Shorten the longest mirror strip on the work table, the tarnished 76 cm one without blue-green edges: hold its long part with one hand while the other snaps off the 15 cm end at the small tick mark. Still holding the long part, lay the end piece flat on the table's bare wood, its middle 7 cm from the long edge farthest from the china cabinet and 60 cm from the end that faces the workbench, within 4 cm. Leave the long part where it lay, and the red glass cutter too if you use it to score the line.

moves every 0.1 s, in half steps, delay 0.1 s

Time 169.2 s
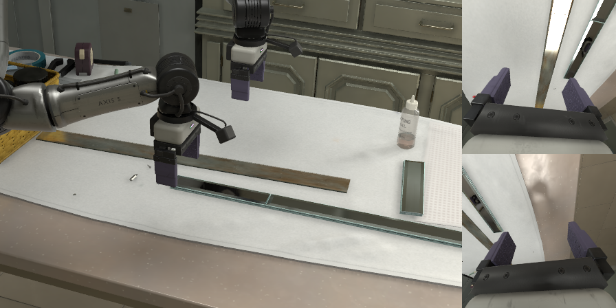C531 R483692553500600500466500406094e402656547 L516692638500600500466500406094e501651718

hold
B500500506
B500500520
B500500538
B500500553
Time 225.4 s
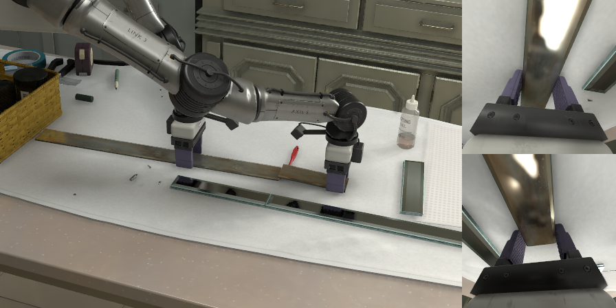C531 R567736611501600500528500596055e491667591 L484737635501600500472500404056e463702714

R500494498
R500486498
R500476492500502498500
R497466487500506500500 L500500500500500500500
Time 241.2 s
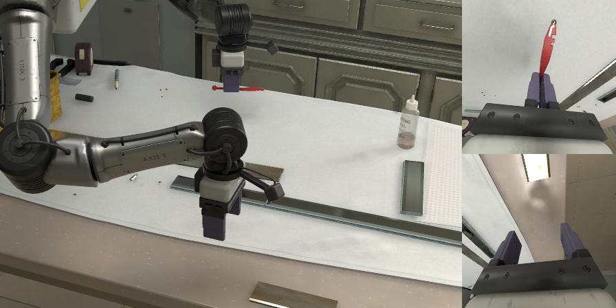C531 R503707532500600500467500406071e422671528 L507715683500600500499500400005e480683757

L457502556500538500500
L457502556500538500500
L457504556500538500500
L457504556500538500500
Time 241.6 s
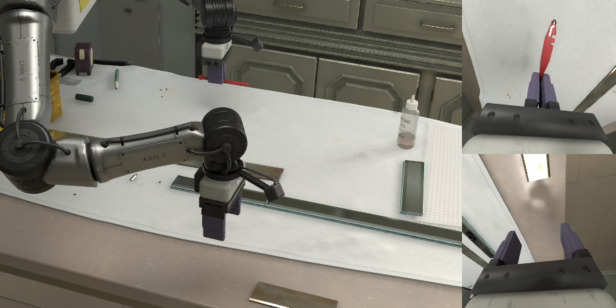C531 R503707531500600500467500406071e422671528 L496715697500600500468500405005e473676775

L457506556500540500500
L457508556500540500500
L457510556500538500500
L455510555502538500500
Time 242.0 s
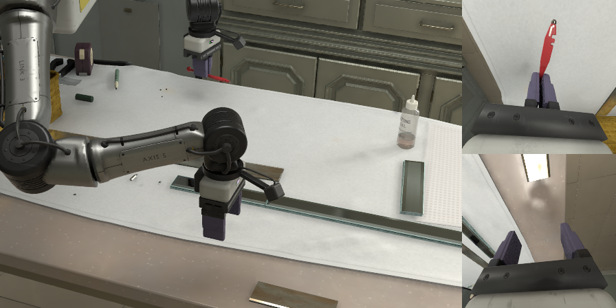C531 R503707531500600500467500406071e422671528 L488717707500600499445500417005e468671785

L455512553502538500500e454468549
L456516552500538502500
L456522552500538502500
L458526552500540500500
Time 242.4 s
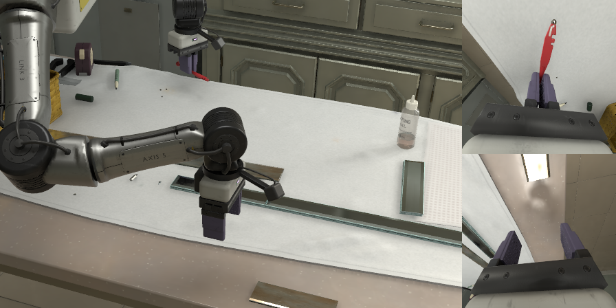C531 R503707531500600500467500406071e422671528 L477720720500600500421500439005e456661798

L458532548500540500500
L462538543500538500500
L468544534500534500500
L476546525500530500500
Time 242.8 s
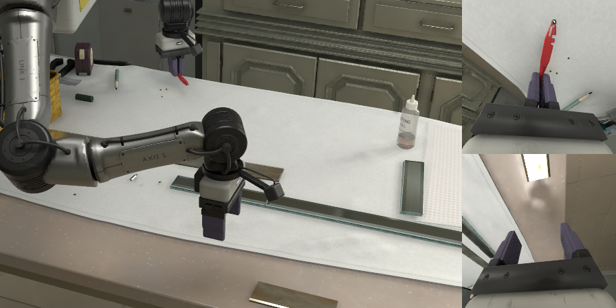C531 R503707531500600500467500406071e422671528 L469728729500600500407500463005e449655804

L486542515500520500500
L494536507500510500500
L500528502
L500518500
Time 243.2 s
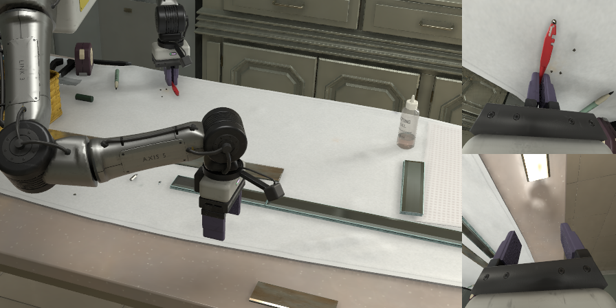C531 R503707531500600500467500406071e422671528 L467736731500600500404500473005e447656804

hold
L500502500
hold
hold
L500500500500500500512
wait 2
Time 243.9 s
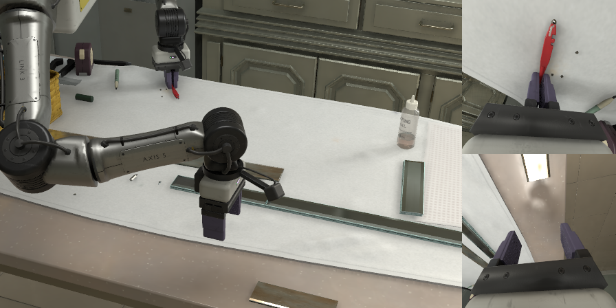C531 R503707531500600500467500406071e422671528 L467737731500600500404500472005e447657803

hold
hold
hold
L500498498
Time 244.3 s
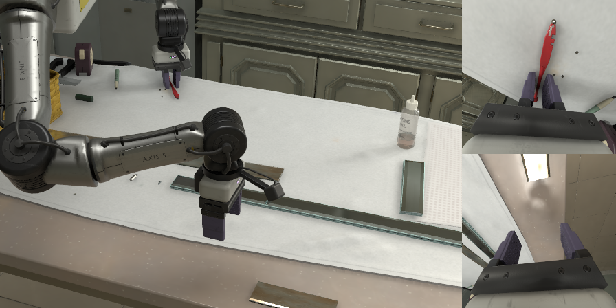C531 R503707531500600500467500406071e422671528 L467737731500600500404500472017e447657803

L500484498
L503466497
L505446495
L509430488500500500540
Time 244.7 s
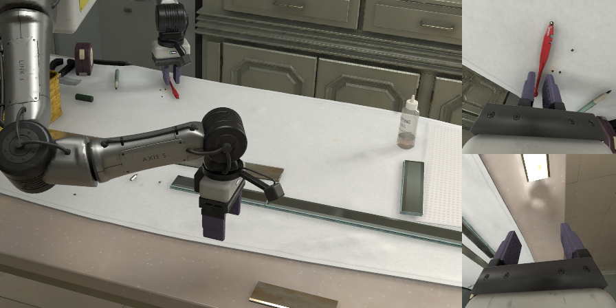C531 R503707531500600500467500406071e422671528 L467732731500600500404500472017e447656804

L516420475
L525418463
L529430453
L531446452
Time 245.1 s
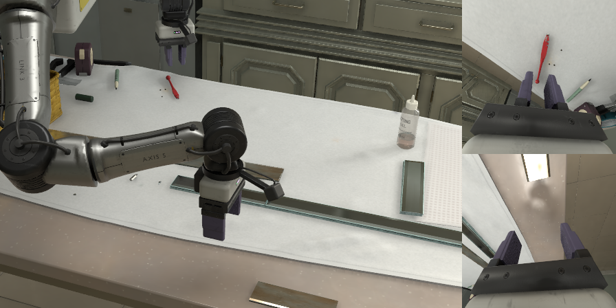C531 R503707531500600500467500406071e422671528 L471716725500600500404500472028e451653804

L530460456
L522472466
L513486480
hold
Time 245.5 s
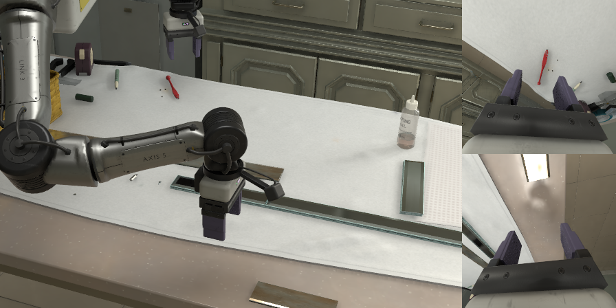C531 R503707531500600500467500406071e422671528 L477708716500600500404500472057e461659797

L500500500
hold
hold
hold
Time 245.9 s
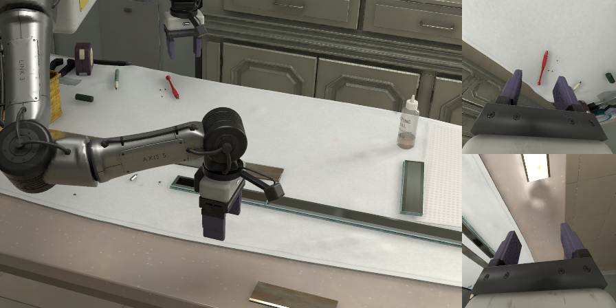C531 R503707531500600500467500406071e422671528 L477708716500600500404500472057e461659797

hold
hold
hold
hold
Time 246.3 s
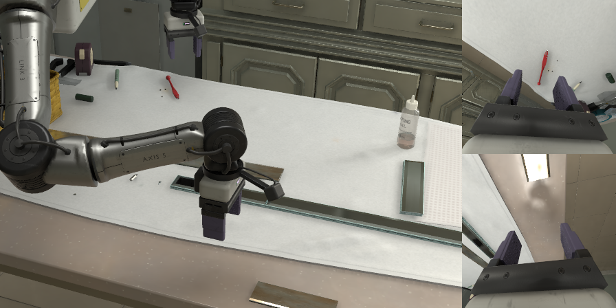C531 R503707531500600500467500406071e422671528 L477708716500600500404500472057e461659797

hold
hold
hold
hold
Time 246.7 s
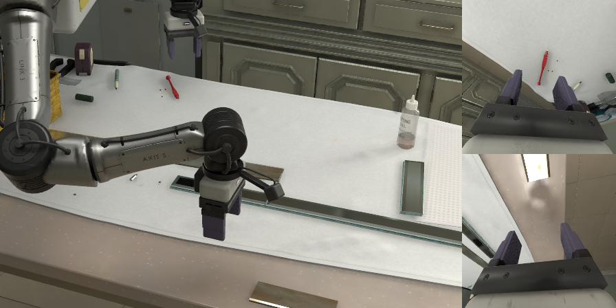C531 R503707531500600500467500406071e422671528 L477708716500600500404500472057e461659797

done
